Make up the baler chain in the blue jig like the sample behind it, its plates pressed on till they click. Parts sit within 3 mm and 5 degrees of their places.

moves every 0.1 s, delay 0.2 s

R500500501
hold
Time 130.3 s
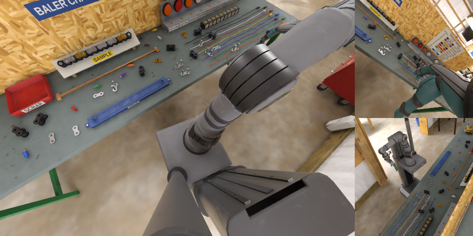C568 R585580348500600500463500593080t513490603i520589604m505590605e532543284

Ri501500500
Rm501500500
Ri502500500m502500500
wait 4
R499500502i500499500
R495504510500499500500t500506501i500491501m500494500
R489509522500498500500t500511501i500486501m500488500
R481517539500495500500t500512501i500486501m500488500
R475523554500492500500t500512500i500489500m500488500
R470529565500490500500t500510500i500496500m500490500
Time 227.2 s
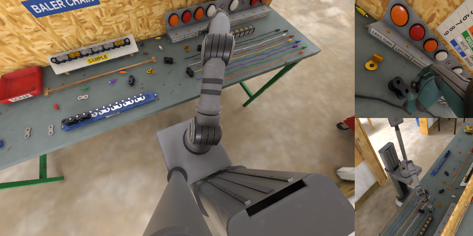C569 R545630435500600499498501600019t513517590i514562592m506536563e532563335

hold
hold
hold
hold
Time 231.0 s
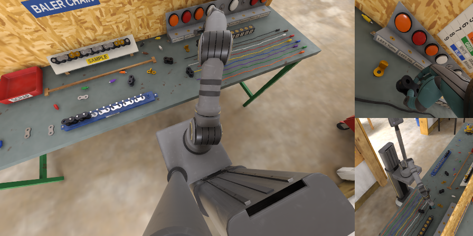C569 R538625431500600500497500600008t515524590i515554592m506536556e529559332

R437495447499495501500
R436498446499495501500m500501499
R436499445499495501500
R436499445499495500500
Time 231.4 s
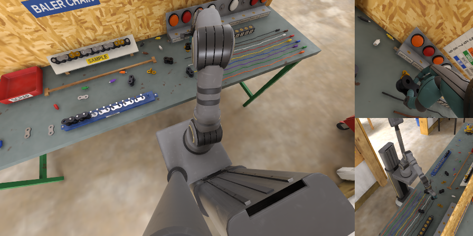C569 R519620416500600500492500600009t515524590i515554592m506536554e522547318

R435500446499495500500
R435500448499494500500
R433500451500494500500
R431499455500494500500
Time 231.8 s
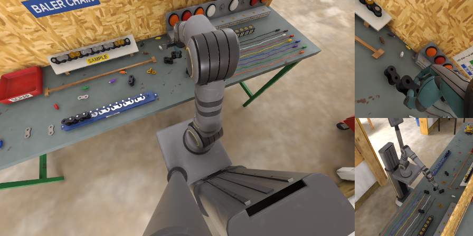C569 R499620398500600500487500599009t515524590i515554592m506537553e519541304

R429499457500494501500
R430499456499495501500
R432499452499495501500
R435499448500495500500
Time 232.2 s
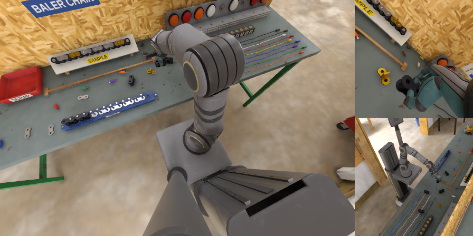C569 R476620383500600500480500598009t515524590i515554592m506537553e518539296

R439499444500494500500
R443499440500494500500
R445499438500495501500
R445499439500495501500
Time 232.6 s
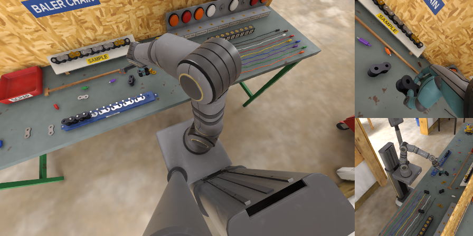C569 R453620364500600500473500596009t515524590i515554592m506537553e516539292

R442499442500495501500
R439499444499495500500
R437499446499495500500
R437499446499495500500e463513491
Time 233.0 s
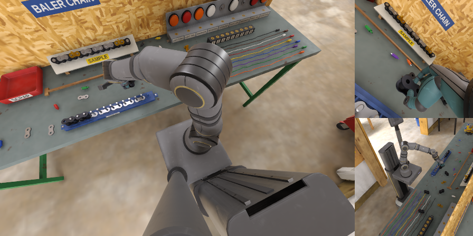C569 R437620347500600501469499595009t515524590i515554592m506537553e513540290

R438499448500495500500
R441499449500496501500
R446499454500497501500
R454500461500497501500
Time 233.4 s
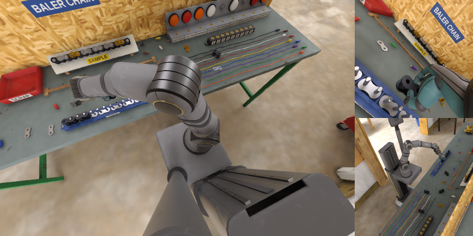C569 R415620328500600500463500593009t515524590i515554592m506537553e498545287

R466502471
R480505483
R491506492
hold
